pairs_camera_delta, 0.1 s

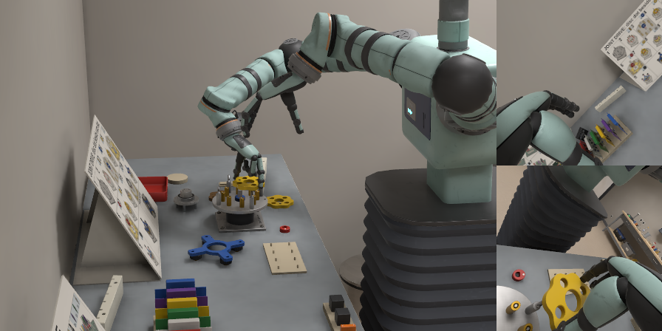R 2 36 2006, 1 94 34, 71 23 -67, 50, tips 12 -5 105, 12 79 106, 6 38 52. L 46 -66 1530, -1 94 34, 99 -3 11, 81, tips 13 10 103, 18 -89 104, 3 -90 105. Base. Camera 859, 0 -94 -34

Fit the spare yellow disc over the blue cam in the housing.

R: position x=-8 y=-8 z=+27 rotation rx=-0.5 ry=+19.5 rz=+7.3 grip=-15 thumb thumb_x=+0 thumb_y=+7 thumb_z=+1 index index_x=+0 index_y=-8 index_z=+0 middle middle_x=+0 middle_y=+0 middle_z=+0 | L: position x=+0 y=-1 z=+1 rotation rx=-0.1 ry=+0.0 rz=+0.0 | base forward=+0 left=+0 turn_left=+0.0
